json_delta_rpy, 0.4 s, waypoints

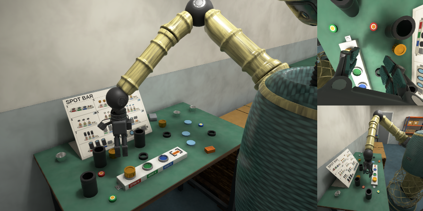R 677 -5 921, 0 0 -100, 64 -77 0, 66. Base. Camera 111 634 1496, 47 -78 -41, -86 -51 0

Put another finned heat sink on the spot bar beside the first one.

{"arm": {"position": {"x": 83.5, "y": -44.9, "z": -16.8}, "rotation": {"roll": -0.2, "pitch": 0.0, "yaw": 15.1}}, "base": {"forward": 0.0, "left": 0.0, "turn_left": -0.1}}
